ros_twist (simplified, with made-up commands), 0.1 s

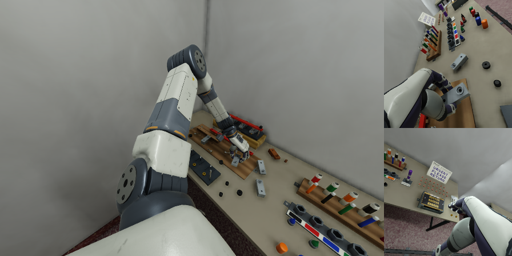R 341 -497 433, 0 0 -100, 100 0 0, 96, tips 15 -12 123, 21 106 124, 4 106 125, -13 107 122, -28 104 102. L 485 404 80, 1 0 -100, -59 81 -1, 24, tips 15 -27 124, 24 -66 126, 6 -66 126, -10 -40 59, -21 -40 53. Base. Head 67 36. Camera 85 80 612, 32 74 -59, 92 -40 0

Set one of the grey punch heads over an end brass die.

right_twist: {linear: {x: 0.000, y: 0.000, z: 0.000}, angular: {x: 0.00, y: 0.00, z: 0.00}}
right_gripper: {position: 0.096}
right_thumb: {thumb_x: 0.000, thumb_y: 0.000, thumb_z: 0.000}
right_index: {index_x: 0.000, index_y: 0.000, index_z: 0.000}
right_middle: {middle_x: 0.000, middle_y: 0.000, middle_z: 0.000}
right_ring: {ring_x: 0.000, ring_y: 0.000, ring_z: 0.000}
right_little: {little_x: 0.000, little_y: 0.000, little_z: 0.000}
left_twist: {linear: {x: -0.148, y: 0.024, z: 0.133}, angular: {x: -0.03, y: 0.09, z: -0.39}}
left_gripper: {position: 0.009}
left_thumb: {thumb_x: 0.000, thumb_y: 0.000, thumb_z: 0.000}
left_index: {index_x: 0.000, index_y: 0.000, index_z: 0.000}
left_middle: {middle_x: 0.000, middle_y: 0.000, middle_z: 0.000}
left_ring: {ring_x: 0.000, ring_y: 0.000, ring_z: 0.000}
left_little: {little_x: 0.000, little_y: 0.000, little_z: 0.000}
cmd_vel: {linear: {x: 0.000, y: 0.000}, angular: {z: 0.00}}
head: {pan: 0.00, tilt: 0.00}
